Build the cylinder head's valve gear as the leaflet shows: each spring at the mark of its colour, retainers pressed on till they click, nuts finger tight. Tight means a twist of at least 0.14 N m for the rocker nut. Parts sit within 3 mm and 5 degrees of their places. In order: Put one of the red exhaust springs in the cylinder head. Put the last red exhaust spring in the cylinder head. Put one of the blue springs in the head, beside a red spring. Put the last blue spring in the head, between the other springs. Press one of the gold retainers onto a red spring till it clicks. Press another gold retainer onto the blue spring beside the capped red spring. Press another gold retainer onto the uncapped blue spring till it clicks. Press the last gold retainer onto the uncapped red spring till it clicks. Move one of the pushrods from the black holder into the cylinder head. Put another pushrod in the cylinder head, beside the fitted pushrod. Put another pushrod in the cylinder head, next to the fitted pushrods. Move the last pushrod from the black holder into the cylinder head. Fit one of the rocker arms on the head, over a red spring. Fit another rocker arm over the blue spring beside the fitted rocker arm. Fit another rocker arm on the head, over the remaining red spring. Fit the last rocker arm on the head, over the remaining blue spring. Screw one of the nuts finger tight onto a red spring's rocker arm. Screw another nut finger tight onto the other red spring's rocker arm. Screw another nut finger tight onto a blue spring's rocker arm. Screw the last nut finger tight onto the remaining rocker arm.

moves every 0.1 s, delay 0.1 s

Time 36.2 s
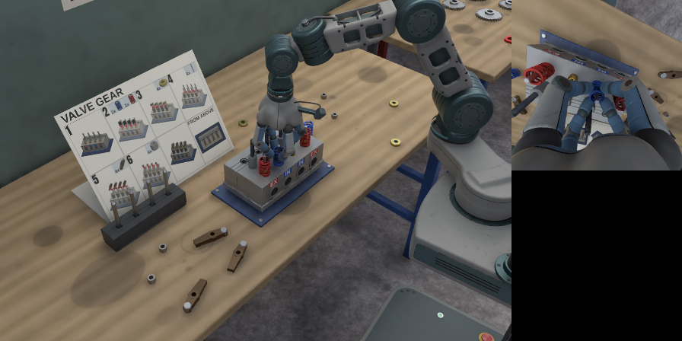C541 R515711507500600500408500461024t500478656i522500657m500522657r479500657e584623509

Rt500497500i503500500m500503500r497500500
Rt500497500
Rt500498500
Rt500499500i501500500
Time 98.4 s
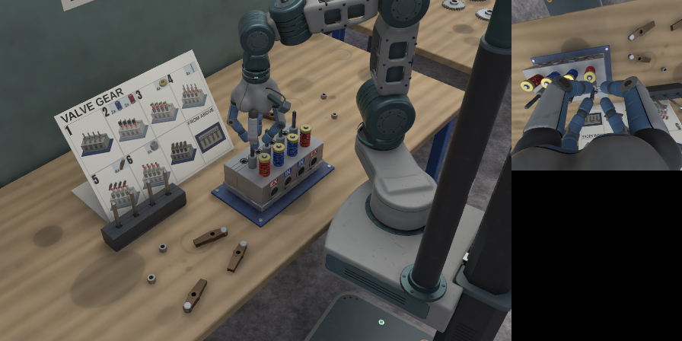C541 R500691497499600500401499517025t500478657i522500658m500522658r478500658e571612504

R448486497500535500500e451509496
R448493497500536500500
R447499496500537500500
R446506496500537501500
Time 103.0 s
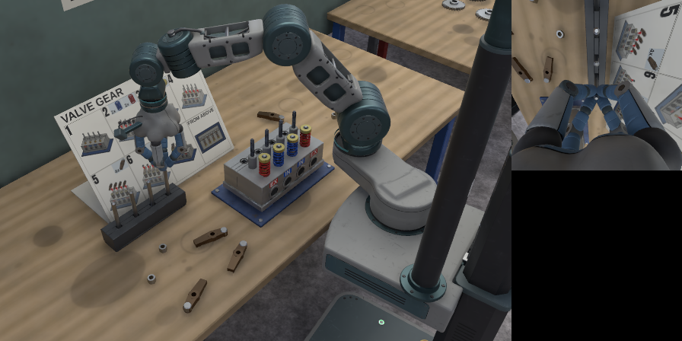C541 R446707494500600500497500600006t500487657i512500658m500512658r487500658e517628497

R517472510
R527471518
R534473523
R538476525
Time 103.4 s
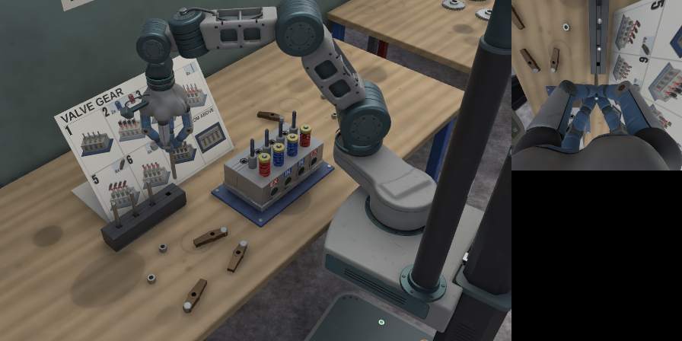C541 R453695498499600500497500600006t500487657i512500658m500512658r487500658e525623499

R540478526
R542480527
R542481527
R542482527
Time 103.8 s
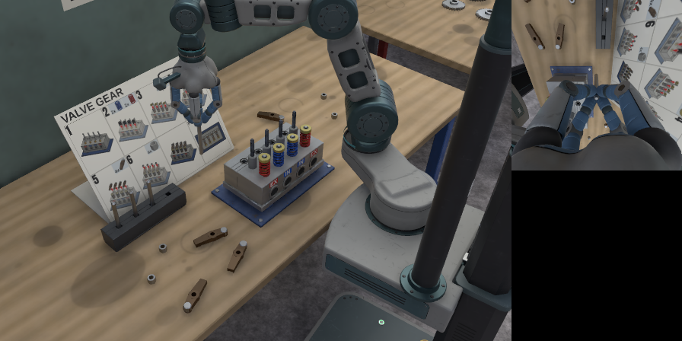C541 R472684511499600500497500600006t500487657i512500658m500512658r487500658e547615505

R542484527e538495509
R543486528
R543487528
R543490528
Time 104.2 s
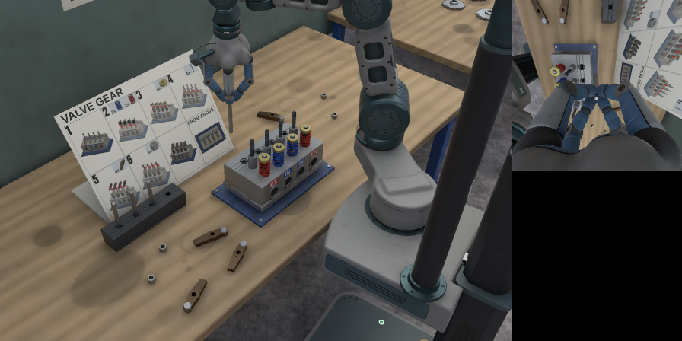C541 R491677523499600500497500600006t500487657i512500658m500512658r487500658e563613508

R543494528
R543499528
R540506526
R531513521
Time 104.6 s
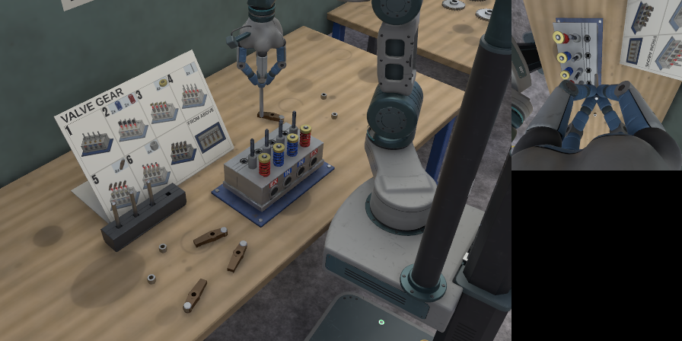C541 R507675534499600500496500600006t500487657i512500658m500512658r487500658e575612508

R520520514
R511521507
R505517503
R501510500
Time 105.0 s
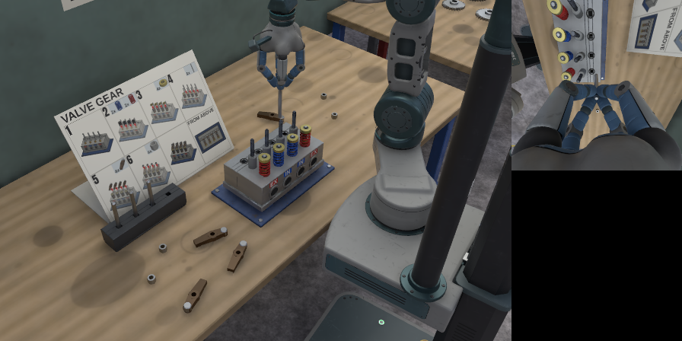C541 R517683541500600500497500600006t500487657i512500658m500512658r487500658e581612508

hold
hold
R500500500
hold
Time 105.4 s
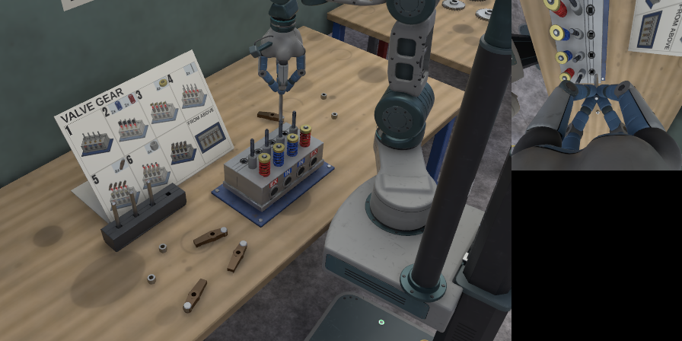C541 R517686541500600500496500600006t500487657i512500658m500512658r487500658e581612508

hold
hold
R505503497
R509506494
R508509494
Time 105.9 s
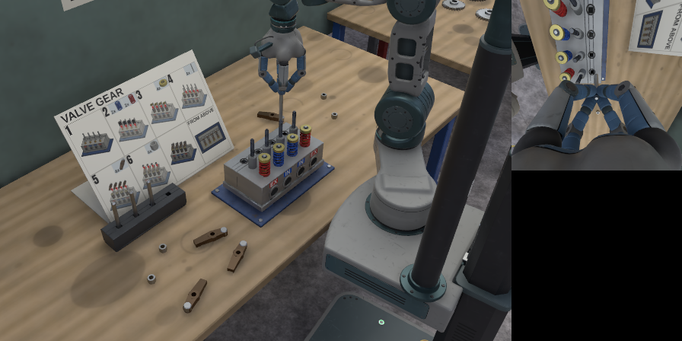C541 R519687540500600500497500600006t500487657i512500658m500512658r487500658e583612507

R504511496
R501511499
R500510500
R501509500
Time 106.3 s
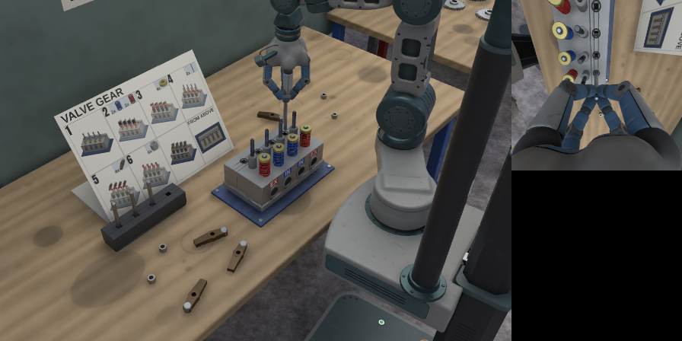C541 R520691539500600500497500600006t500487657i512500658m500512658r487500658e583612507

R500509500
R500511500
R500514500
R500517499i493499497m501494497
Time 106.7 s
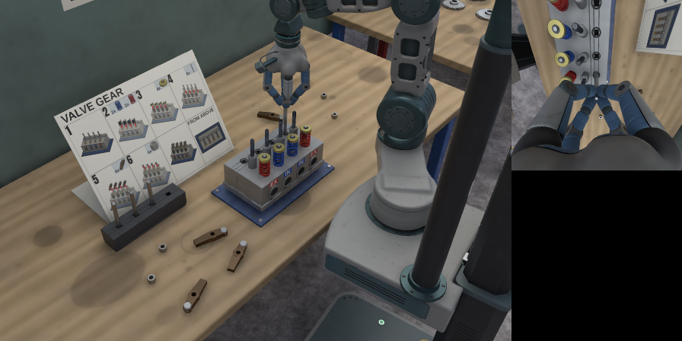C541 R520695539500600500497500600006t500487657i512500658m500512658r487500658e583612507

R500519499
R500519500
R501518500
R501514500
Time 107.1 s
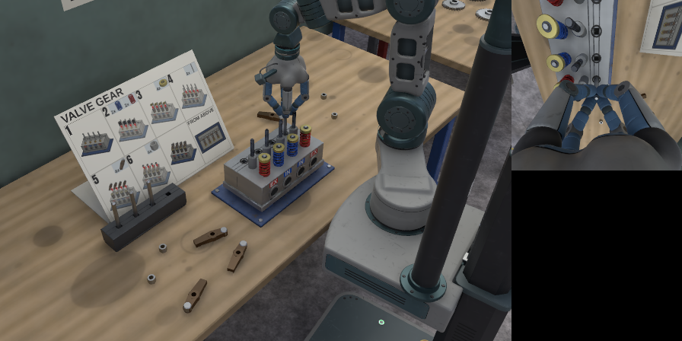C541 R520703538500600500497500600006t500487657i512500658m500512658r487500658e580612509

R500510500
hold
R500502500
R500500500
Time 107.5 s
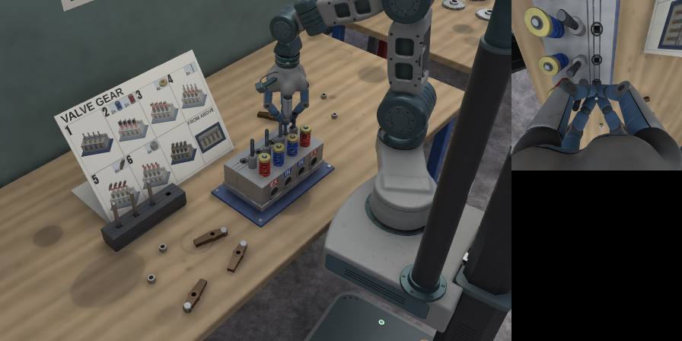C541 R520708538500600500497500600006t500487657i512500658m500512658r487500658e579612509

hold
Rt500502499i495499497m500495498r504499498
Rt500501499i498500499m500498499r501500499
Rt500499500i501500500m500501500r499500500
Rt500497500i503500500m500503500r497500500
Rt500495500i505500500m500505500r495500500
Rt500493500i507500499m500508499r494500500
Rt500496500i505500500m500506499
hold
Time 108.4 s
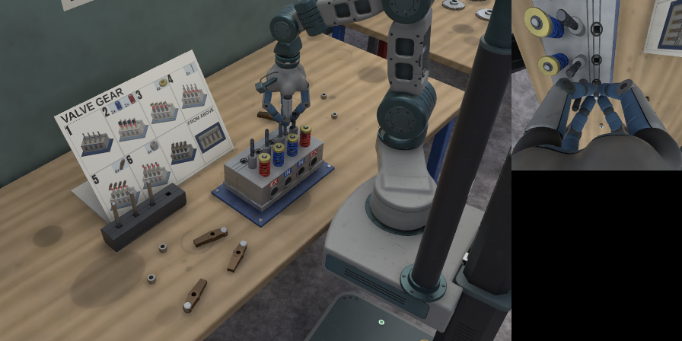C541 R520708538500600500497500600016t500482657i517500658m500516658r483500658e579612509

Ri501500500m500501500r499500500
hold
hold
R500492500
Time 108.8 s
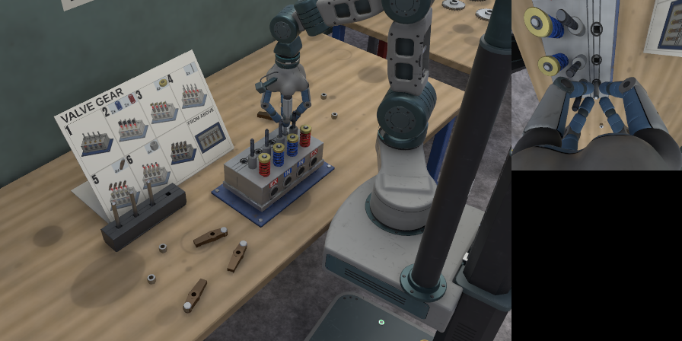C541 R520708538500600500497500600021t500480657i520500658m500520658r480500658e579612509

R500484500
R500479500
R499478499
R493478496
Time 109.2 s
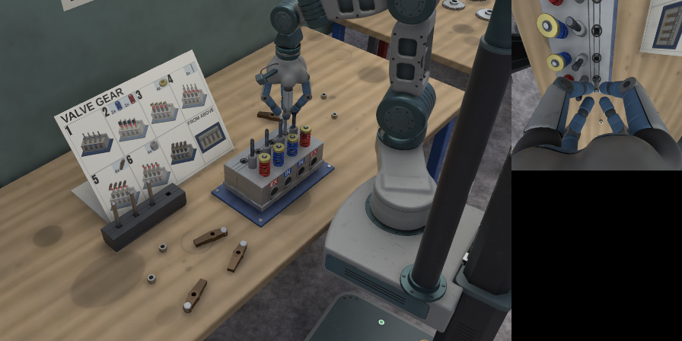C541 R520701538500600500497500600021t500480657i520500658m500520658r480500658e581612508

R486479492
R474482484
R464485477
R457489472e472503504
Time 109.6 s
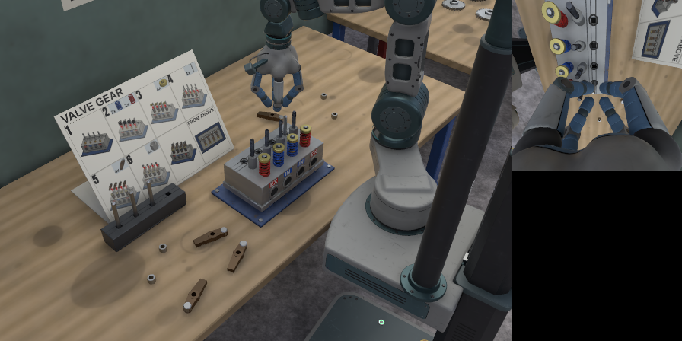C541 R512692533500600500497500600021t500480657i520500658m500520658r480500658e579612507

R456493471
R457495472
R455497471
R454499471
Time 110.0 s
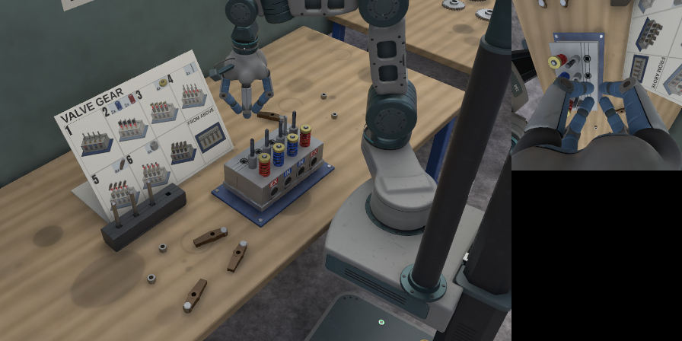C541 R491689519501600500497500600021t500480657i520500658m500520658r480500658e561613507

R455499471
R456501472
R455503471
R455504471
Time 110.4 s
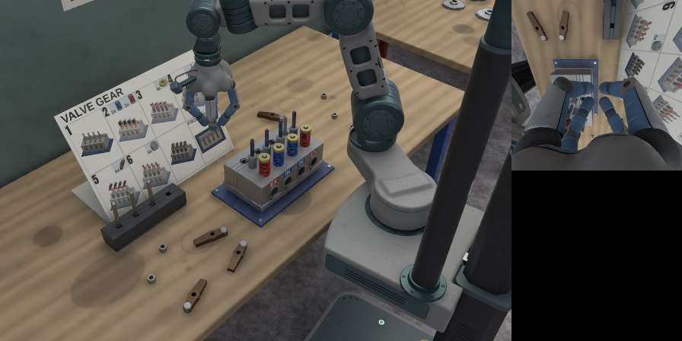C541 R474689508501600500497500600021t500480657i520500658m500520658r480500658e547616505

R456505471
R456508472
R457510472
R459513473e461519485
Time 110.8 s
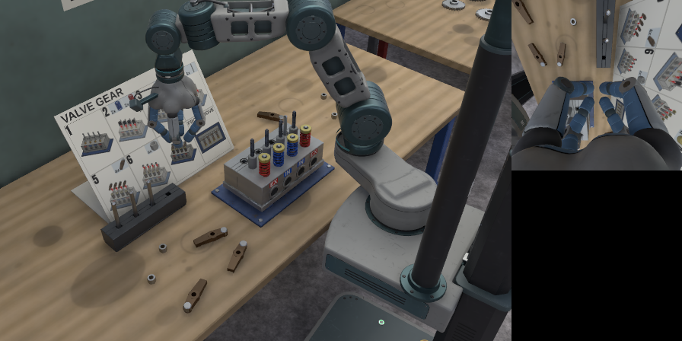C541 R454692495501600500497500600021t500480657i520500658m500520658r480500658e528621499

R463516476
R471518481
R479519486
R488517493
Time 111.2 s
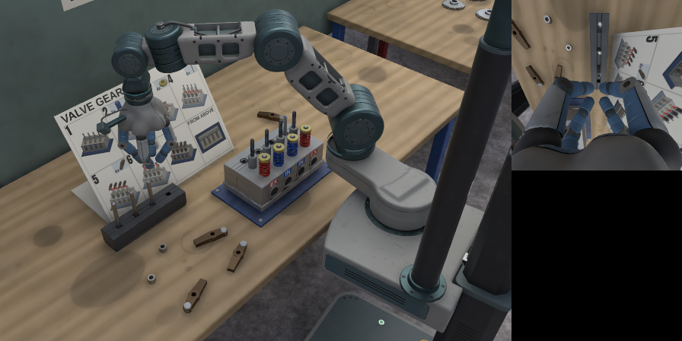C541 R440699485501600500497500600021t500480657i520500658m500520658r480500658e512629492

R495512498
R499507500
hold
hold
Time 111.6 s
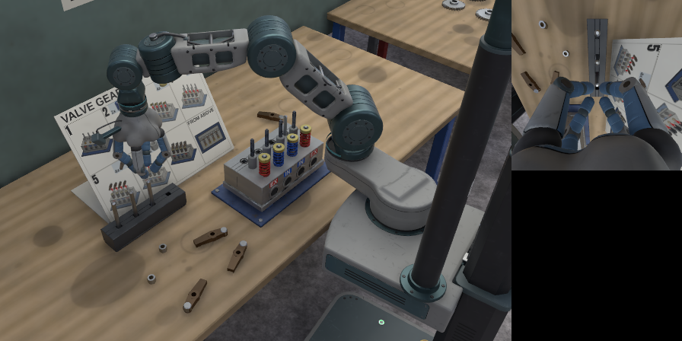C541 R438704484500600500497500600021t500480657i520500658m500520658r480500658e509631491

R500499500
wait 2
R500509501
R501518502
R500523502
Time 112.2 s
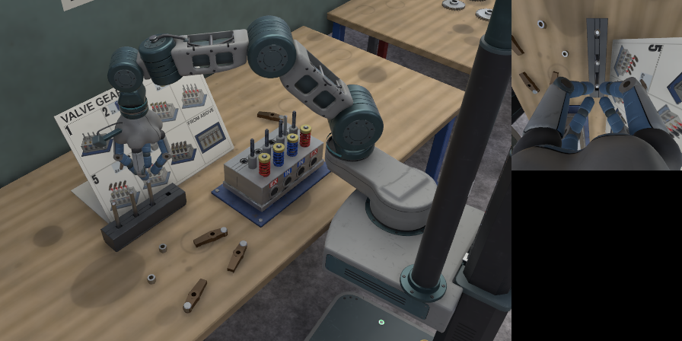C541 R437706484500600500497500600021t500480657i520500658m500520658r480500658e509631491

R500524501
R500519500
R501513500
R501506500
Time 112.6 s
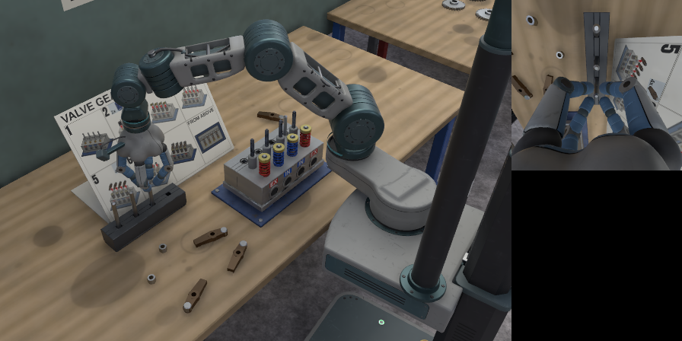C541 R437715485500600500497500600021t500480657i520500658m500520658r480500658e507633491

hold
hold
Rt500505500i495500500m500495500r506500500
hold
Ri495500500m500494500
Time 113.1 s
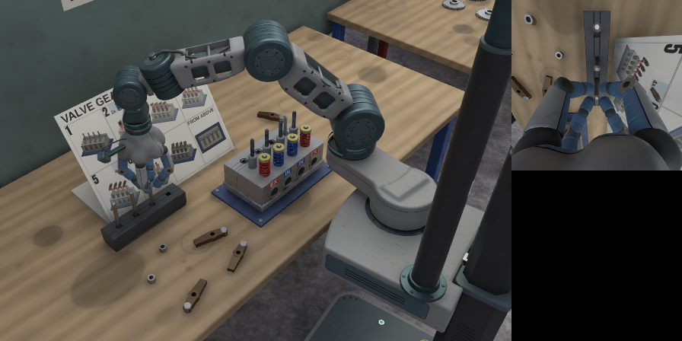C541 R438716485500600500497500600017t500482657i518500658m500518658r482500658e507634491

Rt500505500i495500500m500494500r506500500
Rt500505500i495500500m500494500r506500500
Rt500505500i495500500m500494500r506500500
Rt500501499i497500498m500497498r503500498
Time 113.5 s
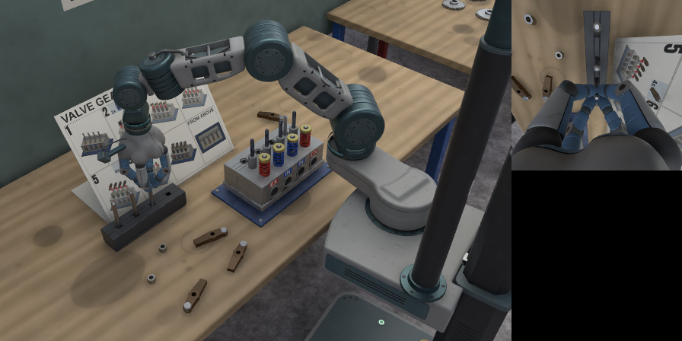C541 R438716485500600500497500600007t500487658i514500658m500513658r487500659e508634491

Rt500503498i494500496m500493496r507500496
Rt500503497
Rm500494497
Rr506500497
